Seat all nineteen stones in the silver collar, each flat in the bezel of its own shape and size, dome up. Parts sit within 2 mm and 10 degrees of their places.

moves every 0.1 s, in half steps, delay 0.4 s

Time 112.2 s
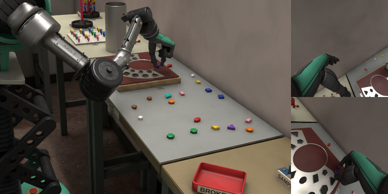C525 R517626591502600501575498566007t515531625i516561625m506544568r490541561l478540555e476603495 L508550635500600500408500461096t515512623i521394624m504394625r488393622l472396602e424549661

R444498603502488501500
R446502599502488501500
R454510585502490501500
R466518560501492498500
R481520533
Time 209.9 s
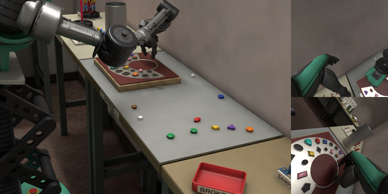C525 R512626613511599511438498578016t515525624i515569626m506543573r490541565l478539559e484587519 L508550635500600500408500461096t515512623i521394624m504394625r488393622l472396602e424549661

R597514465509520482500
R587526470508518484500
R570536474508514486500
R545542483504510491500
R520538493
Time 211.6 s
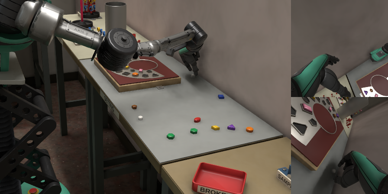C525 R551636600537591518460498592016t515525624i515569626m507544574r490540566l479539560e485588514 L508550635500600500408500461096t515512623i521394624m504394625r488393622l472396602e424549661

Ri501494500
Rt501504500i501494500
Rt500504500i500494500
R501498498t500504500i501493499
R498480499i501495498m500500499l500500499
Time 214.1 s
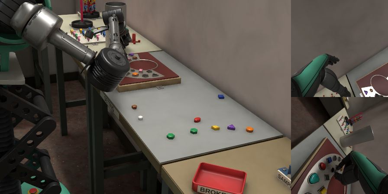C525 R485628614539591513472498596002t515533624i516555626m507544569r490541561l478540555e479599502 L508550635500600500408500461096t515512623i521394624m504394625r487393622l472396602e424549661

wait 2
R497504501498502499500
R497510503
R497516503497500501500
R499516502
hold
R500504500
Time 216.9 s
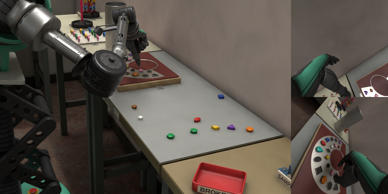C525 R501623588532595501499499600016t515525624i515569626m507544574r490540566l479539559e478594483 L508550635500600500408500461096t515512623i521394624m504394625r487393622l472396602e424549661

R564508403503528510500e473460438
R565508401503530510500
R565508401503530510500
R564510403503528510500
R562512402505528509500
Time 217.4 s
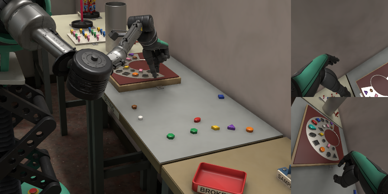C525 R516625563522597496525499597016t515525624i515569626m507544574r490540566l479539559e472587464 L508550635500600500408500461096t515512623i521394624m504394625r487393622l472396602e424549661

R562512402505530509500
R563512400505530509500
R564512403505528509500
R564514403506528507500
R562516402506528507500
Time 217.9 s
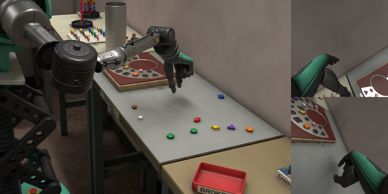C525 R532628537512599495549498587016t515525624i515569626m507544574r490540566l479539559e465578452 L508550635500600500408500461096t515512623i521394624m504394625r487393622l472396602e424549661

R561518404506528507500
R557520409507526505500
R545520430505522504500
R531518450503516503500
R516510476502508501500
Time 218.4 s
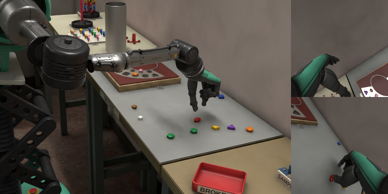C525 R547631515505600497568499574016t515525624i515569626m507544574r490540566l479539559e461574448 L508550635500600500408500461096t515512623i521394624m504394625r487393622l472396602e424549661

hold
hold
hold
hold
hold
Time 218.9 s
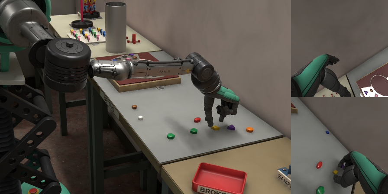C525 R557636499501600501579499561016t515525624i515569626m507544574r490540566l479539559e462576449 L508550635500600500408500461096t515512623i521394624m504394625r487393622l472396602e424549661

hold
R499510497t500504500i500494500
R499520497
R500522500t500504500i500494500
R502516501t500504500i500494500
Rt500504500i501494500
Rt500504500i501494500
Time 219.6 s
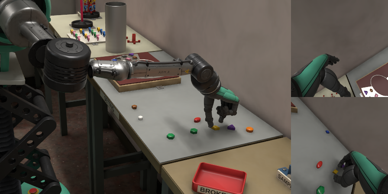C525 R557636499501600501579498561015t515526624i515568626m507544574r490540566l479539559e462576449 L508550635500600500408500461096t515512623i521394624m504394625r487393622l472396602e424549661

Rt500504500i501494500
Rt500501500i500498500
R497500501t500504499i500495498m500500499r500500499l500500499
R493484508500498500500m500500497r500500497l500500498
R486466518500496500500t501507498i501493498l500500497
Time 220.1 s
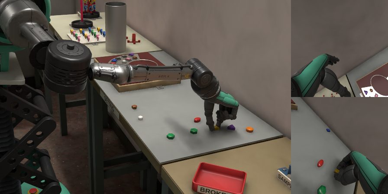C525 R557640499501600501579498561005t515531625i516558626m507544574r490540566l479539559e462577450 L507550635500600500408500461096t515512623i521394624m504394625r487393622l472396602e424549661

R472456545500494500500i501494499m500500497r500500497
R453460570500492500500m500500497l501501498e494474489
R440468586500488500500
R439476590500488500500i501493498r499501499l500501499
R438484592499488502500
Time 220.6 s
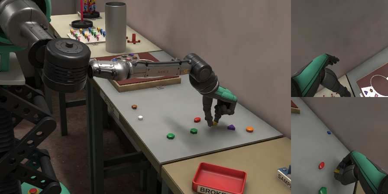C525 R555637500501600501578498562004t515532625i516556626m507544572r490540563l478539557e462576449 L508550635500600500408500461096t515512623i521394624m504394625r487393622l472396602e424549661

R438488592499488502500
R437488594500488500500
R436490593502488501500
R436490593502488501500
R438492592502486501500
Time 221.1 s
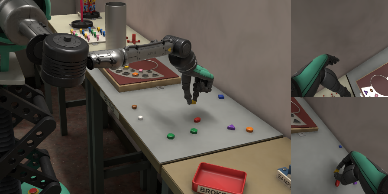C525 R542629521501600501572499569003t515533624i516557626m507544569r490541561l478540555e461573448 L508550635500600500408500461096t515512623i521394624m504394625r487393622l472396602e424549661

R438492592500486500500
R438494592500488500500
R437492594500488500500
R438494592500488500500
R438494592500488500500e530532561
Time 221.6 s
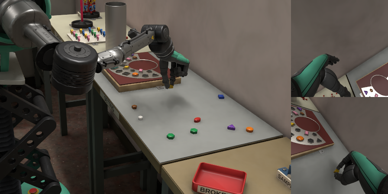C525 R524627547501600501563498577003t515533624i516557626m507544569r490541561l478540555e465579453 L508550635500600500408500461096t515512623i521394624m504394625r488393622l472396602e424549661

R438496592500488500500
R437494594502488501500
R437498594502488501500
R438498592500488500500t500505499r500500499
R438500592500488500500
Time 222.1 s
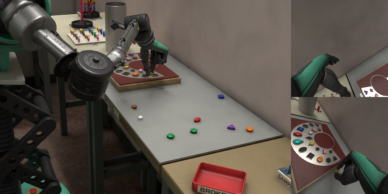C525 R510625568501600501556499583003t515533624i516557626m507544569r490541561l478540555e472589466 L508550635500600500408500461096t515512623i521394624m504394625r488393622l472396602e424549661

R439502590500488500500
R444508583500488500500
R458514563500492500500
R473518541500494500500e501508535
R486514518e500502515
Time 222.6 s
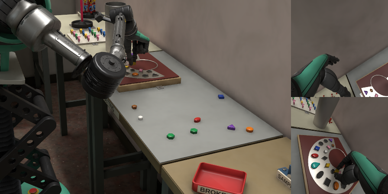C525 R494625591501600501547498588003t515532624i516556626m507544569r490541561l478540555e478596486 L508550635500600500408500461096t515512623i521394624m504394625r487393622l472396602e424549661

R495506507
hold
hold
hold
hold
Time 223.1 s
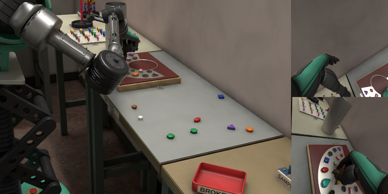C525 R485628606501600501540499592003t515532624i516556626m507544569r490541561l478540555e479600500 L508550635500600500408500461096t515512623i521394624m504394625r488393622l472396602e424549661

hold
R500506500500506500500
R502512501500512500500
R501516503499510502500
R500514500
R500508500
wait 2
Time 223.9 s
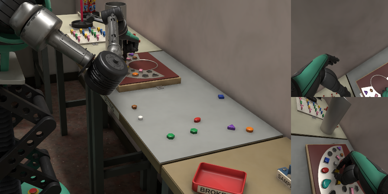C525 R485629606501600501544499590003t515532624i516556626m507544569r490541561l478540555e478600500 L508550635500600500408500461096t515512623i521394624m504394625r488393622l472396602e424549661

hold
R498500499t500503500i500497499
R500502500t500501500i500499500
Rt500499500i500501500
Rt500498500i500502500
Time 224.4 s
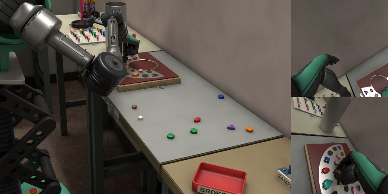C525 R485631606500600501545499589003t515532624i516556626m507544569r490541561l478540555e477601500 L508550635500600500408500461096t515512623i521394624m504394625r487393622l472396602e424549661

R498500499t500498500i500503500
R501494498t500497500i499503500
R506478491500502500500t501492500i499512499m500500502r500500502l500500501
R514462480500504500500t500490500i499513499r500499503l500500502
R534462453500512500500t500493499r500500504
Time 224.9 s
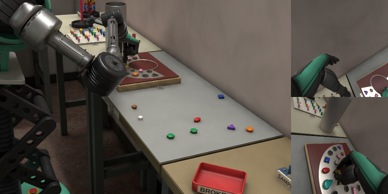C525 R485631606500600501545499589005t515530625i516557626m507544569r490541561l478540555e477601500 L508550635500600500408500461096t515512623i521394624m504394625r488393622l472396602e424549661

R554470429500518500500t500498500i500504500m499500502r500500502l500500502
R567482412500520500500t500501500r500500502
R570490409500520500500m500500502r500500502
R570496409500522500500m500500502l501500501e488474420
R570500409500522500500t500501500e485470423
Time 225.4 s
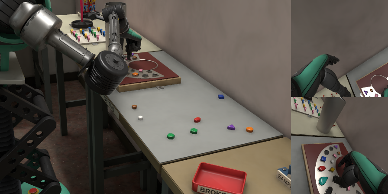C525 R487626603500600501547499588020t515522625i515569626m507544570r490540563l478540556e479599497 L508550635500600500408500461096t515512623i521394624m504394625r487393622l472396602e424549661

R570502409500522500500m500500502l501499501
R571504407500522500500
R571506407500522500500
R573508408498522499500
R572508410498522499500
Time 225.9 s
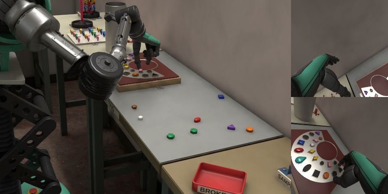C525 R504623581500600501563499578021t515522625i515572626m506544573r490540566l478540558e476593477 L508550635500600500408500461096t515512623i521394624m504394625r487393622l472396602e424549661

R570510409500522500500
R570508409501522498500
R570510409500522500500
R570510409500522500500
R570512409500522500500e491478479
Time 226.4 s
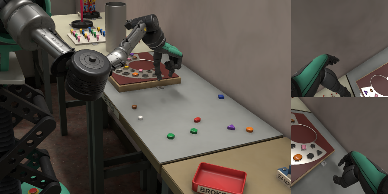C525 R524625556500600501578499563020t515522625i515571626m506544574r490540566l479539559e470587462 L508550635500600500408500461096t515512623i521394624m504394625r487393622l472396602e424549661

R570514409499522497500e493480484
R572514410499522497500
R569514411500522500500
R569516411500522500500
R569518413501522498500
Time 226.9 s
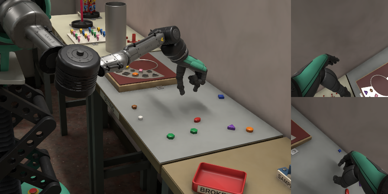C525 R542628533500600501588499547020t515522625i515571626m506544574r490540566l479539559e466581455 L508550635500600500408500461096t515512623i521394624m504394625r487393622l472396602e424549661

R565520418501520498500
R549520435498516499500
R535516456498512499500
R517510479
hold
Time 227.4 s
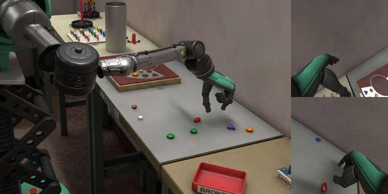C525 R558632512501600501595499531020t515522625i515571626m506544574r490540566l479539559e466580454 L508550635500600500408500461096t515512623i521394624m504394625r487393622l472396602e424549661

R500500500
hold
hold
hold
hold
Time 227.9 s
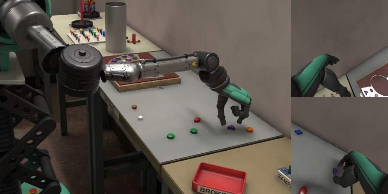C525 R568636500501600500598499521020t515522625i515571626m506544574r490540566l479539559e468582457 L508550635500600500408500461096t515512623i521394624m504394625r487393622l472396602e424549661

R500510500t500506500i500494500
R500520500
R500522500t500506500i500494500
R500512500t500505500i500494500
R500506500t500505500i500494500
Rt500505500i501493500
Rt500502499i500497499
Rt501506498i501494498m500500498r500500499
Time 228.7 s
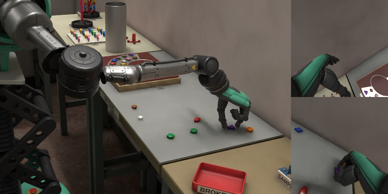C525 R568639500501600500598499521013t515527625i515567626m506544574r490540566l479539559e468583457 L508550635500600500408500461096t515512623i521394624m504394625r487393622l472396602e424549661

R499500502m500500497r500500497l500500498
R495482507
R487464516500496500500m500500497r500500497l500500497
R470454544501488498500
R452460572500482500500t500506499m500500497r500501498l500501498
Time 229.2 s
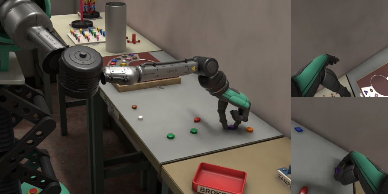C525 R568640500501600500598499521008t515530625i515561626m506544574r490540566l479539559e468583457 L507550635500600500408500461096t515512623i521394624m504394625r487393622l472396602e424549661

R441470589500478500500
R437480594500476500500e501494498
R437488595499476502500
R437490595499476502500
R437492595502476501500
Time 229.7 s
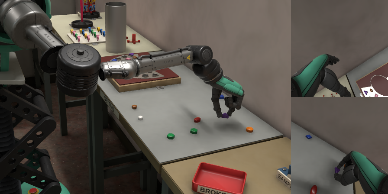C525 R563632508502600500596498527007t515530625i516561626m506544570r490540562l478540556e467581455 L508550635500600500408500461096t515512623i521394624m504394625r487393622l472396602e424549661

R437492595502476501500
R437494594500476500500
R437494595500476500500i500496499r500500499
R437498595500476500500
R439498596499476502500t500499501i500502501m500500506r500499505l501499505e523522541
